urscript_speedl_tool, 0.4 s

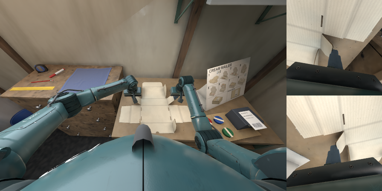R 236 547 457, 0 97 24, -100 0 0, 0. L -70 551 458, -1 97 25, -100 -1 -3, 0. Base. Head 0 49. Camera 606, 0 75 66, 100 0 0

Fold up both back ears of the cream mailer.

speedl(in_tool([0.004, 0.122, 0.012, -0.34, 0.00, 0.07]), a=5) # right
rq_move(255) # right
speedl(in_tool([0.000, 0.000, 0.000, 0.00, 0.00, 0.00]), a=5) # left
rq_move(254) # left
set_base([0.000, 0.000, 0.000])
set_head([0.00, 0.00])
